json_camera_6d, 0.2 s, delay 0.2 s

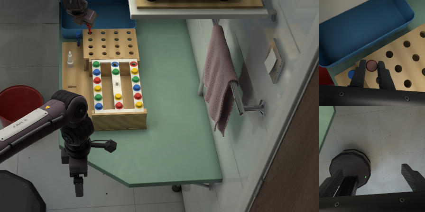R -226 194 1461, -9 65 76, 10 76 -64, 110. L -292 -345 2144, 15 24 96, 88 41 -24, 21. Base. Camera 2317, 9 -65 -76
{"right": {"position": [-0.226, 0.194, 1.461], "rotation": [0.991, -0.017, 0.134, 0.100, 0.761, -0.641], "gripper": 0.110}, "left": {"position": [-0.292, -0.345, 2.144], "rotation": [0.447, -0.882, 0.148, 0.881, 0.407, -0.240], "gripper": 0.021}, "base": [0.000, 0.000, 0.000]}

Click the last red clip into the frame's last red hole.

{"right": {"position": [-0.226, 0.194, 1.461], "rotation": [0.991, -0.018, 0.133, 0.100, 0.762, -0.640], "gripper": 0.110}, "left": {"position": [-0.257, -0.366, 2.080], "rotation": [0.571, -0.815, 0.098, 0.788, 0.511, -0.343], "gripper": 0.000}, "base": [0.000, 0.000, 0.000]}
